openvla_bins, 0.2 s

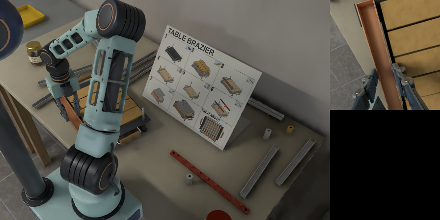R -356 13 1190, -1 69 72, 81 -41 41, 34. Base. Camera 963, 1 -69 -72

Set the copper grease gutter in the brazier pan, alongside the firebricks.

128 128 128 128 128 128 91 128 128 128
